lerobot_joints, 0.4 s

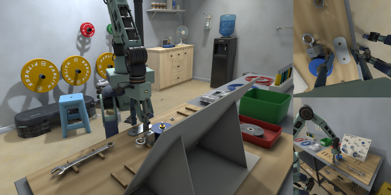R joints 22 36 19 111 -19 36 -105, 485 -55 46, 0 0 -100, -91 -41 0, 65. Torso joints 343. Base. Camera 1168 -242 424, -89 29 -35, 32 95 -4
{"j1.pos": 22.1, "j2.pos": 35.9, "j3.pos": 19.0, "j4.pos": 111.1, "j5.pos": -19.5, "j6.pos": 36.0, "j7.pos": -105.0, "grip.pos": 47, "t1.pos": 343.0, "forward.pos": 0.0, "left.pos": 0.0, "turn_left.pos": 0.0}

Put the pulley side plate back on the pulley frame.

{"j1.pos": 21.6, "j2.pos": 37.1, "j3.pos": 18.5, "j4.pos": 111.0, "j5.pos": -20.0, "j6.pos": 34.8, "j7.pos": -104.5, "grip.pos": 47, "t1.pos": 343.0, "forward.pos": 0.1, "left.pos": -0.1, "turn_left.pos": 0.0}
